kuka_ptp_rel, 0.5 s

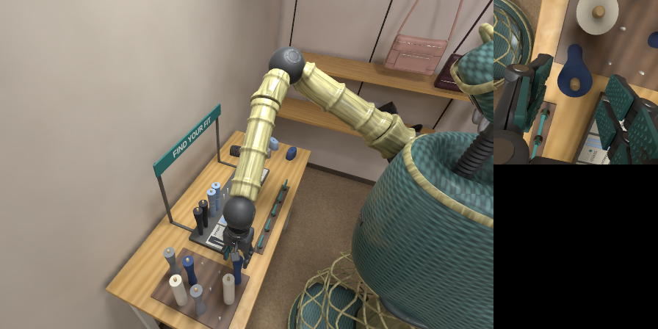R joints 118 4 62 111 -70 -58 9, 546 189 191, 1 0 -100, 100 -8 1, 56. Torso joints 719. Camera 413 579 963, 21 -71 -67, -95 -32 4

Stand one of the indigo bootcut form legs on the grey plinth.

PTP_REL {A1 -1.94, A2 -1.23, A3 -2.22, A4 -0.16, A5 -2.68, A6 2.28, A7 1.46}
